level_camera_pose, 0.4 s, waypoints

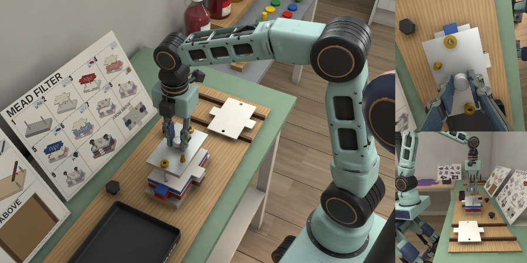R -47 858 780, 1 100 -1, 89 -1 -46, 26. Base. Camera 1824, 0 73 69, 100 -1 0
R488714445501600499589499454026 B500500500

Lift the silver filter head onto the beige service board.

R466715457500600499589500454001
